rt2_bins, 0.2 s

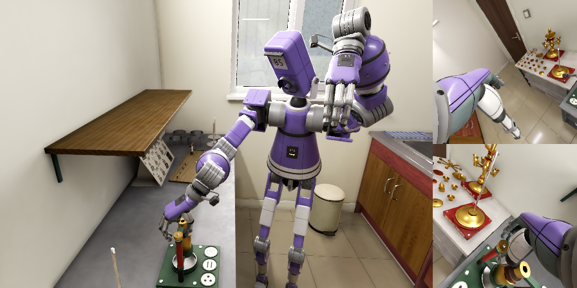R 690 -254 212, 0 -1 -100, 57 -82 1, 38, tips 15 20 124, 24 73 125, 6 73 125, -10 40 66. L 586 121 620, 0 0 -100, -100 0 0, 96, tips 15 12 123, 21 -106 124, 4 -106 125, -13 -107 122. Base. Camera 1231 105 783, -85 -36 -38, -39 92 0

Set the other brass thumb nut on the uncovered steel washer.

0 126 127 138 128 128 128 148 128 126 128 128 128 128 129 130 128 128 128 128 128 128 128 128 128 128 0 128 128 128 128 128 128 128 128 128 128 128 128 128 128 128
